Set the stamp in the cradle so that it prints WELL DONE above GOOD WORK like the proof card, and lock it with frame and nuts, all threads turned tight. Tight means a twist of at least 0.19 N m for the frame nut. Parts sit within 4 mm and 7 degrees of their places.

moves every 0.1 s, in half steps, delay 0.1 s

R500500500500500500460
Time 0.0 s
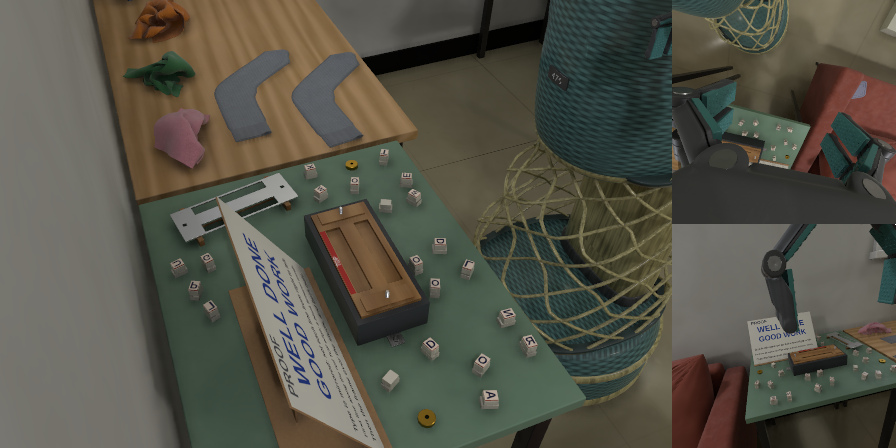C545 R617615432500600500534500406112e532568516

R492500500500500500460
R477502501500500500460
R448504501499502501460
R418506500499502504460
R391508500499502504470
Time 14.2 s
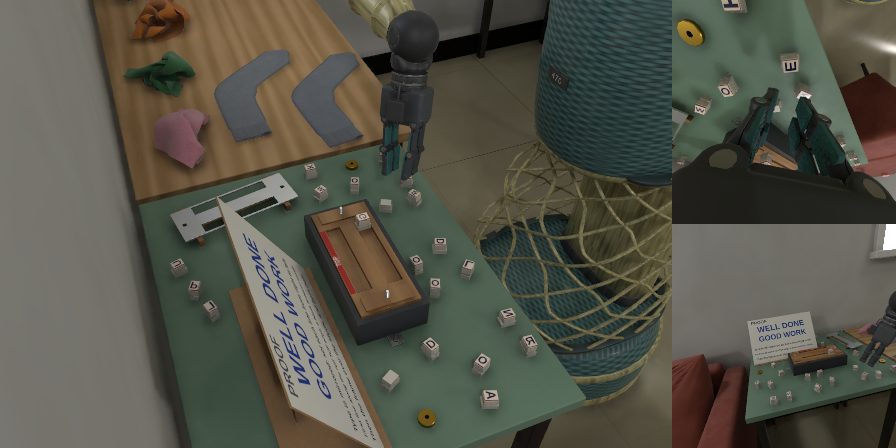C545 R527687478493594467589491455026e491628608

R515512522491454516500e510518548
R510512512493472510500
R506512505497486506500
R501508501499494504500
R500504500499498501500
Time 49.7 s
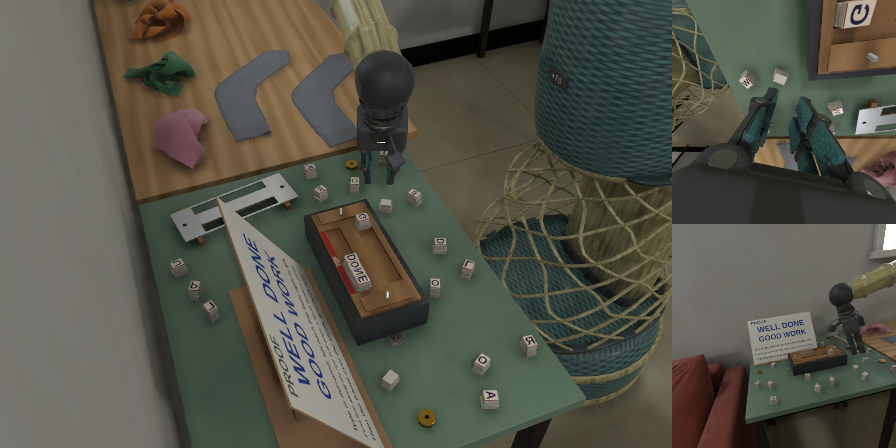C545 R516680468501595531400499506026e497595565

R509542508
R503524503
R501510501
R501504501
hold
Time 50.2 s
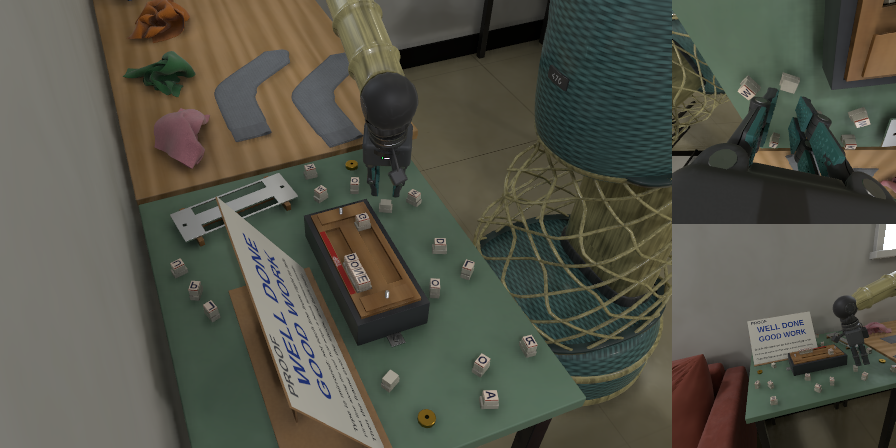C545 R520691472503595531401500512026e496599565

hold
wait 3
R501506499
R503514497501502499500
R503520497
R501522499
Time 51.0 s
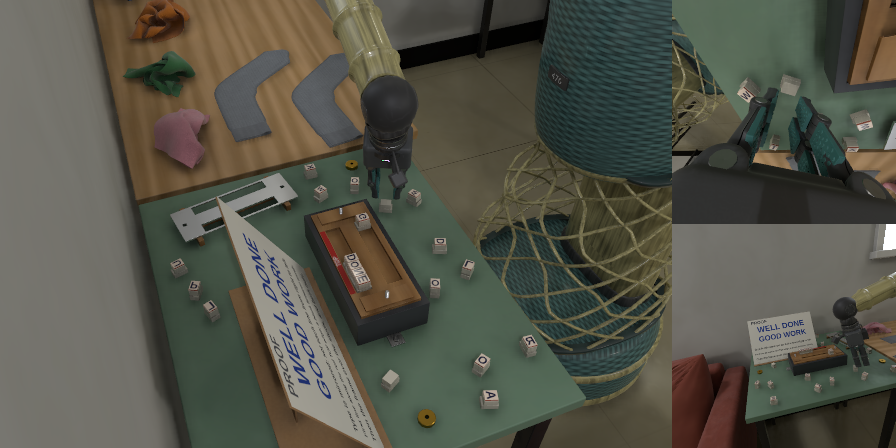C545 R520693472504595532401500513026e495600565

R500516500
R500508500
R500504500
hold
R500500500500500500474
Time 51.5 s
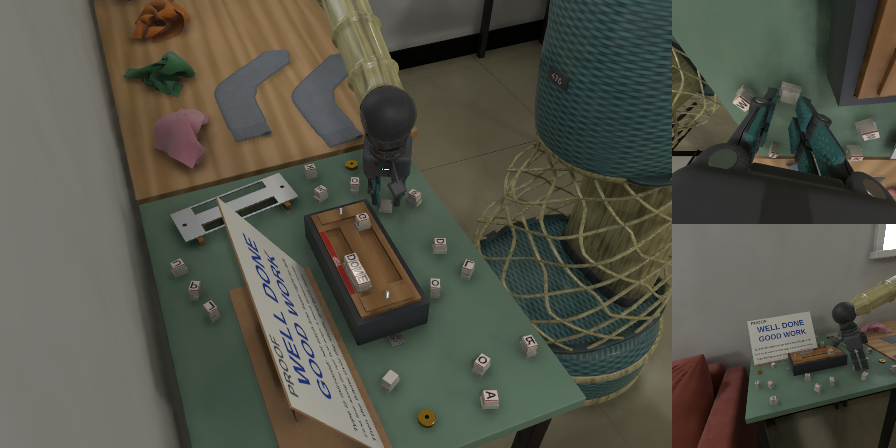C545 R520697471505595532401500513026e495602564

hold
hold
hold
hold
hold
R500484497
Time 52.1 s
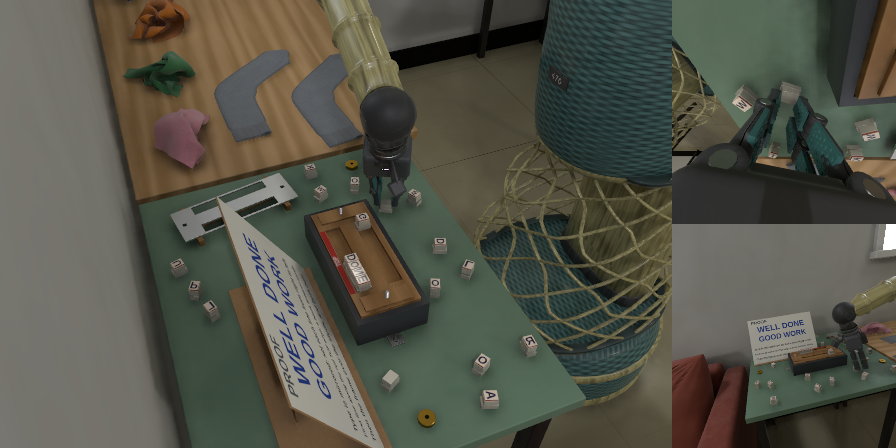C545 R520697471505595532401500513019e495602564

R498464496500498500500
R495434487500496500500e509472502
R489412476500492500500e513464495
R481412458500486500500e516464477
R471424437499480501500e517474458
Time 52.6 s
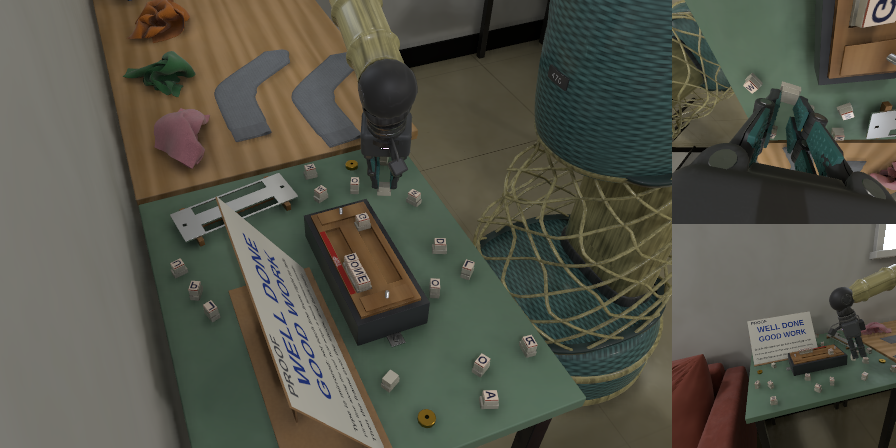C545 R519683469504595531400501509019e497596564

R458452412499472501500
R449478396499466501500
R448498389499464501500
R451508394500466503500
R458514412500470503500
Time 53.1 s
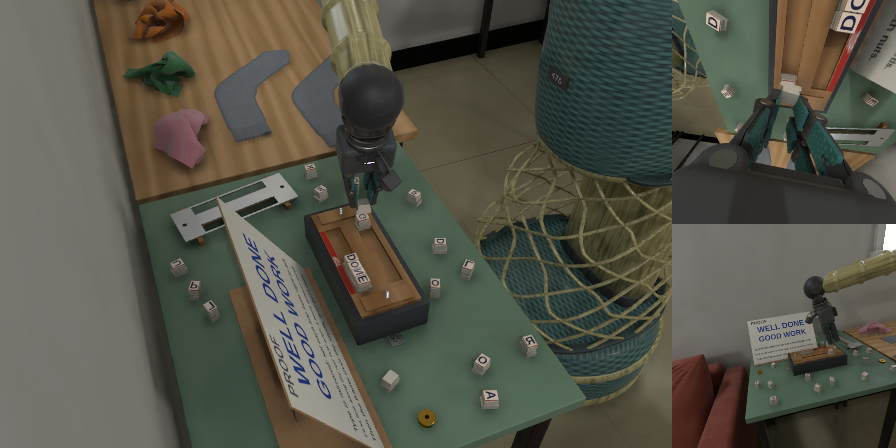C545 R506672442495595531402501480019e502595545

R468518432497476503500
R481522458497486503500
R491520481499494501500
R498514493
R500506497500498500500
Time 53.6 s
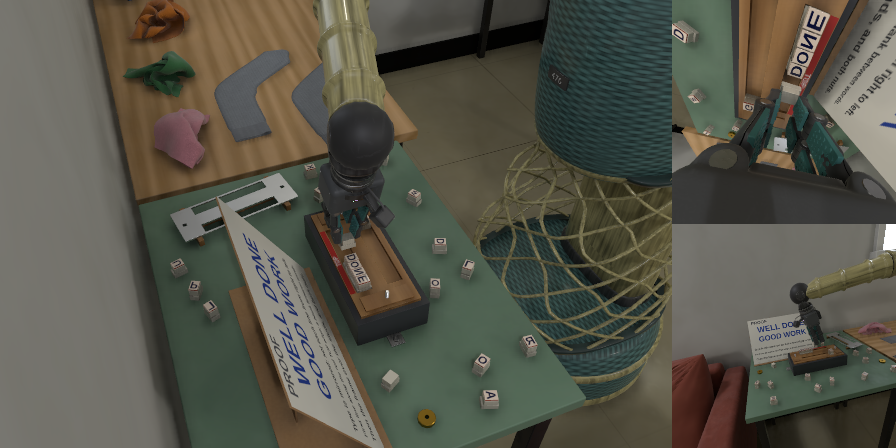C545 R499676429490595529406500466019e505600530

R500502500
hold
hold
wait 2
R500508497501502501500
R501518496503502503500
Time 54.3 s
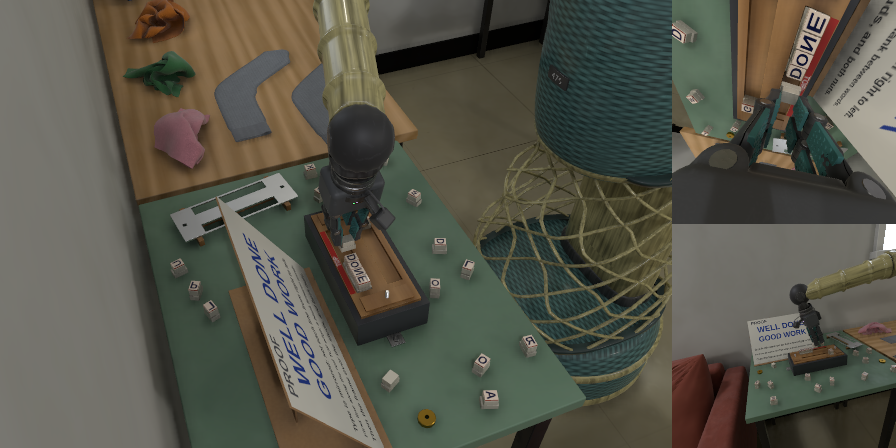C545 R499677429490595529406500465019e505601530

R501522496503502503500
R501520499
R501514499
R501510499
R501508499
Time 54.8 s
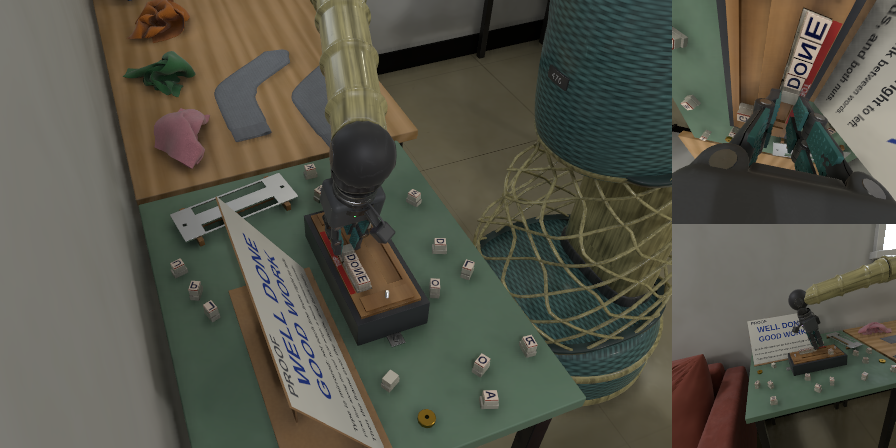C545 R499682428489594531406500467019e506603528

R503506497
R500506497
hold
R500502500
hold
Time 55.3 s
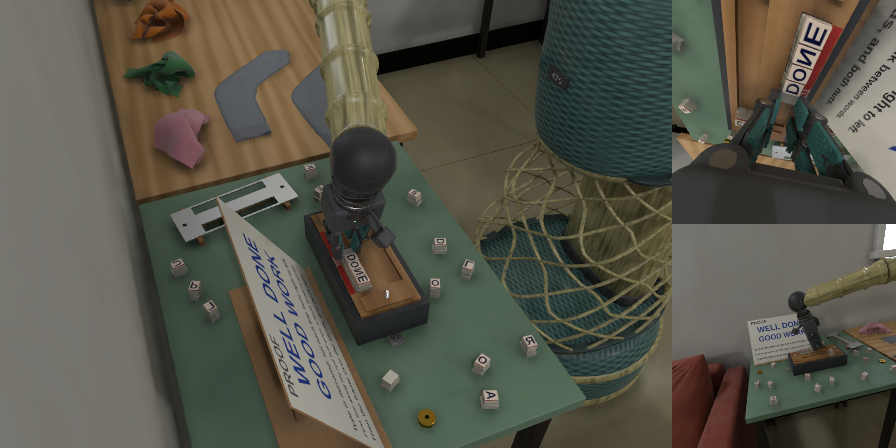C545 R499684428489594531406500467019e506604527

hold
R500502500500500500510
R500502500500500500507
hold
hold
hold
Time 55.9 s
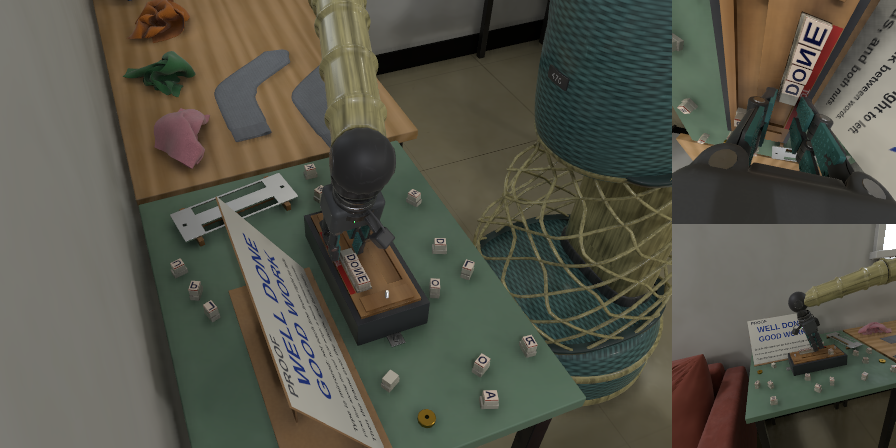C545 R499684428489594531406500467029e506604527

hold
hold
hold
hold
R500486503499502501500
R502474507496508502500
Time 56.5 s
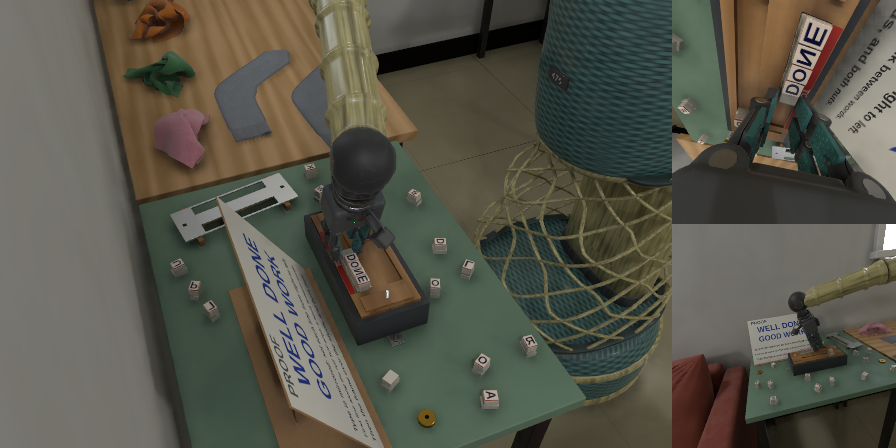C545 R499684428489594531406500467026e506604527

R499470518487522499500
R494476533481536496500
R492486547476550494500
R492494553473560491497
R488496557473564488500
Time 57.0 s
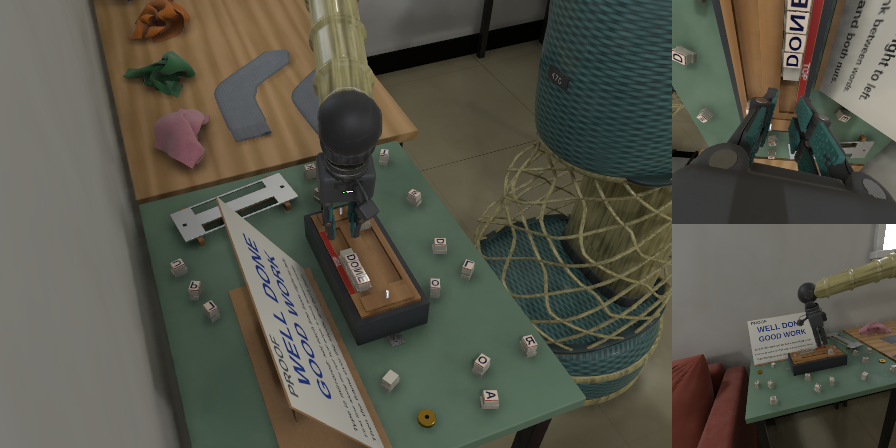C545 R499678434496598520400498493026e501601541

R487496559474566487500e468518617
R491498554478572485500
R495500550482578484500
R503498541487582482500
R507500537491584481500
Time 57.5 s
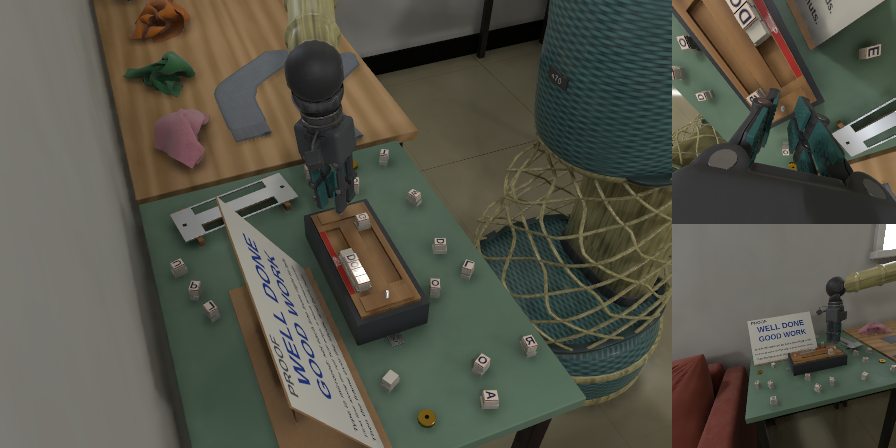C545 R496678449512599494418513556023e494603571

R507504531491586478500
R498506523492586476500
R475506504496578475500
R448508485498566476500
R419510464496552480500e491530486
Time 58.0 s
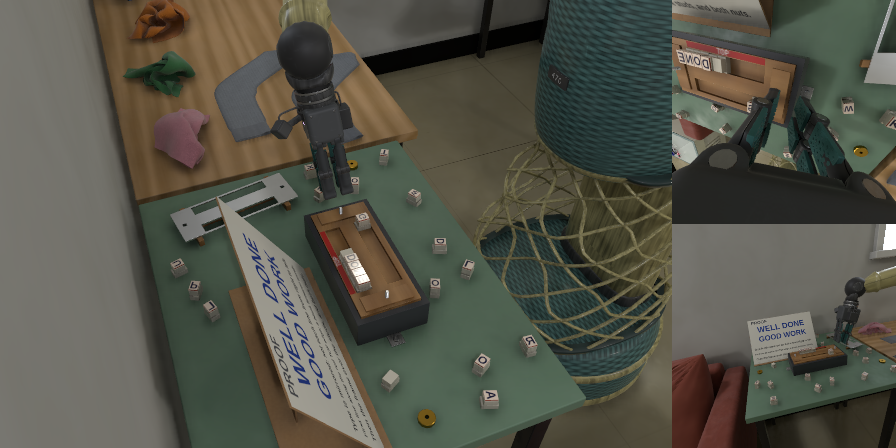C545 R495678456518595474487529595023e494602588

R398510449497538486500
R386512438498528490500
R384512431498520493500
R386512432498520493500
R394512438498526490500
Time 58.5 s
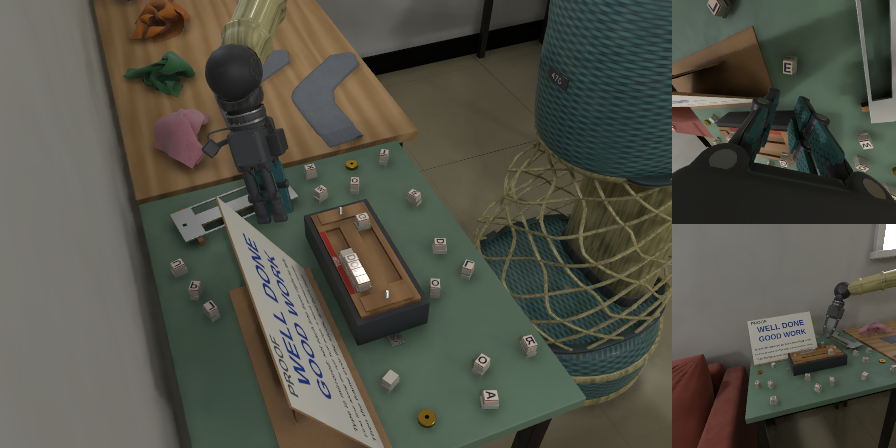C545 R467681442521591465525530592023e491611575

R420512448497532486500
R447510457496536480500
R467508462496546475500
R480510454495550470500
R489510438496544475500
